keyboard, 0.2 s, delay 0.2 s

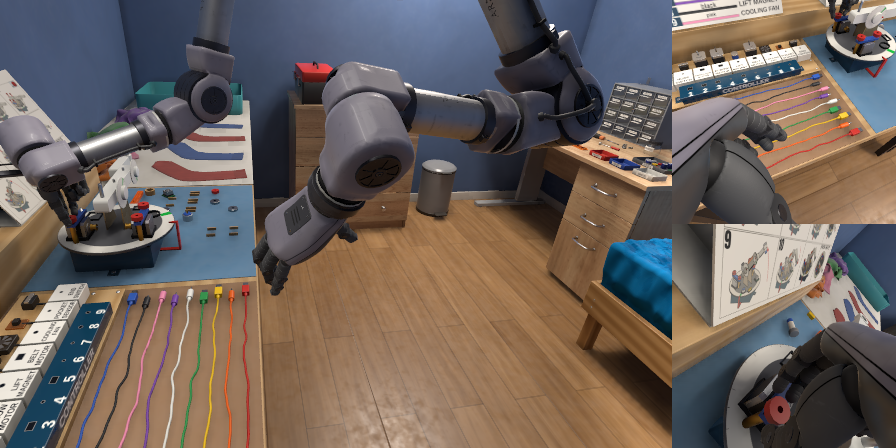R -558 426 798, 10 99 7, -42 -2 91, 30, tips 14 24 124, 22 69 125, 5 69 126, -11 40 66, -27 38 59. L -21 300 497, 22 81 55, 94 -32 9, 96, tips 15 12 123, 26 -105 124, 5 -106 125, -16 -106 122, -40 -102 103. Base. Camera 568, 2 46 89, 100 -5 0

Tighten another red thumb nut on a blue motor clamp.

R> f1 s1 k2 q23 l1
